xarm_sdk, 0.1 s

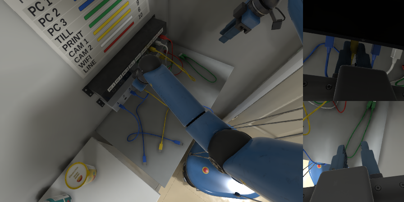R 381 -257 1042, 47 15 -87, 31 -95 0, 28. L 608 58 912, 42 0 -91, 0 -100 0, 13. Base. Camera 308 268 1464, 34 -29 -90, -81 -57 -13
right.set_servo_cartesian([381.3, -257.3, 1042.4, 179.7, -29.2, 18.0])
right.set_gripper_position(255)
left.set_servo_cartesian([607.8, 58.1, 911.5, 179.7, -24.6, 0.1])
left.set_gripper_position(116)
base.move(0.0, 0.0, 0.0)

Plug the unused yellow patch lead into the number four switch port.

right.set_servo_cartesian([383.5, -257.3, 1041.4, 179.8, -29.1, 18.0])
left.set_servo_cartesian([618.3, 58.2, 911.2, 179.6, -25.3, 0.1])
left.set_gripper_position(0)
base.move(-0.2, 0.0, 0.0)
